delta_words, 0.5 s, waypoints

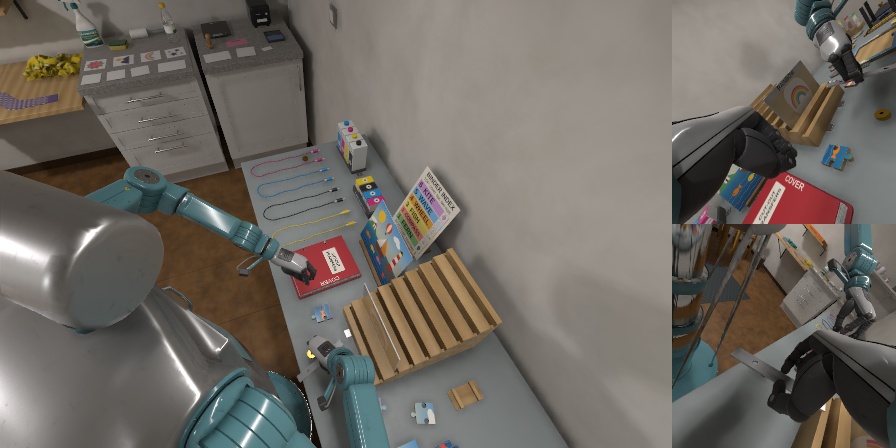R -30 938 237, -1 100 0, -60 -1 80, 6, tips 18 31 107, 19 59 109, 6 45 63. L -78 898 452, 36 93 -10, -89 37 25, 0, tips 14 -39 124, 21 -48 125, 4 -49 125. Base. Camera 1020, 1 80 59, 100 -1 0

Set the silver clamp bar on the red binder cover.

R away 1 tipaway 0 close 6t500505497i501492495m500500500 L away 1 tipaway 0t501498499i501498500m500500500 B592627443
